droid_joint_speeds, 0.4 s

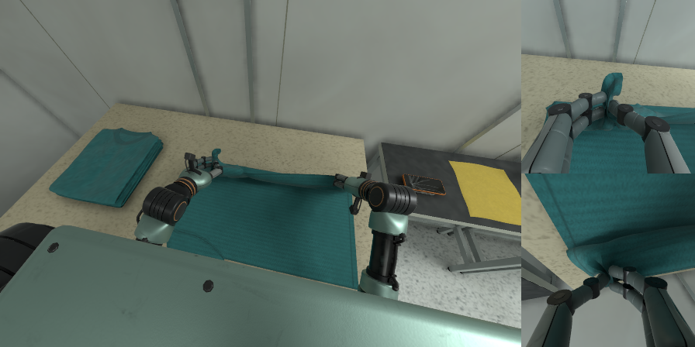R joints -6 1 127 10 -81 -87, 502 -206 86, 64 15 -76, -5 99 15, 0, tips 0 -7 142, 12 9 145, -12 8 144. L joints -30 13 144 3 -51 103, 443 245 146, 88 -5 -47, -3 -100 5, 1, tips 0 8 142, 12 -10 145, -12 -10 145. Torso joints 700. Base. Head 12 57. Camera 120 14 648, 53 11 -84, 20 -98 0

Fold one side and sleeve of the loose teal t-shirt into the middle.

[0.30, -0.03, -0.16, -0.03, -0.20, 0.00, 1.00, 0.000, 0.000, 0.000, 0.000, 0.000, 0.000, 0.000, 0.000, 0.000, 0.71, -0.05, -0.17, 0.16, -0.63, -0.12, 1.00, 0.000, 0.000, 0.000, 0.000, 0.000, 0.000, 0.000, 0.000, 0.000, 0.000, 0.000, 0.000, 0.000, 0.00, 0.00]
